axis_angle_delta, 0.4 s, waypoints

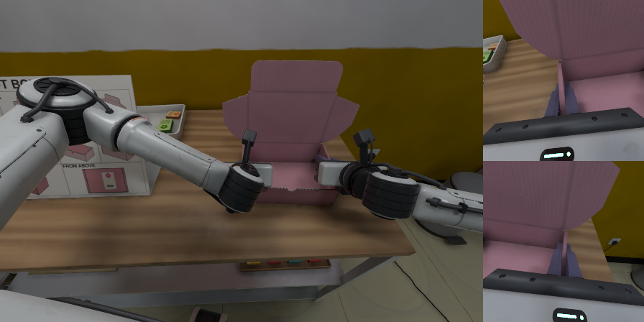R 567 -141 786, 83 14 -55, 16 -99 0, 8. L 524 85 763, 78 13 -61, 16 -99 0, 9. Base. Head 12 46. Camera 146 16 1169, 68 14 -72, 20 -98 0

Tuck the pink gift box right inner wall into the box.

right position: 0.1 -0.2 -2.1; rotation: -0.21 0.98 0.00 1.0; gripper: 0.8
left position: 0.4 0.2 -1.0; rotation: 0.17 -0.97 -0.17 3.7; gripper: 0.0
base: 0.0 0.0 0.0
